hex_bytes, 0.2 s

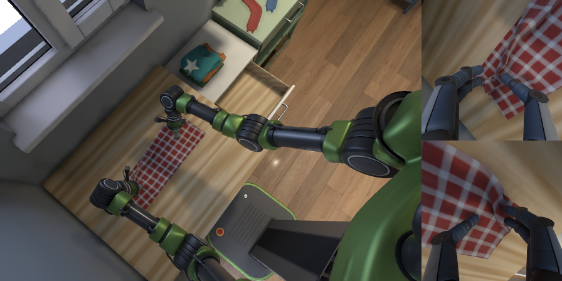R -119 1136 401, 0 99 14, 0 -14 99, 43, tips 0 -31 146, 12 30 146, -12 30 147. L -313 1088 127, -29 93 23, 95 30 2, 30, tips 0 24 146, 12 -23 146, -12 -23 147. Base. Camera 1918, 3 96 28, 100 -3 0

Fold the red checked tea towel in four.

8067FC7D86E98047FE9AE8007D87F780081D800800828800800800800800800800C25800800800800800800800800800800800800
